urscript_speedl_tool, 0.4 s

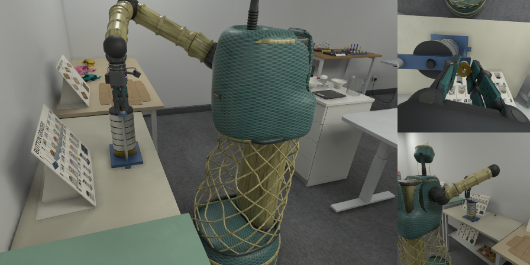R -303 411 1049, 1 100 0, 9 0 -100, 25. Base. Camera 698, 2 45 89, 100 -4 0

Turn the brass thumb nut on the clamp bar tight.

speedl(in_tool([0.000, 0.000, 0.000, 0.00, -0.01, 1.42]), a=5)
rq_move(255)
set_base([0.000, 0.000, 0.000])
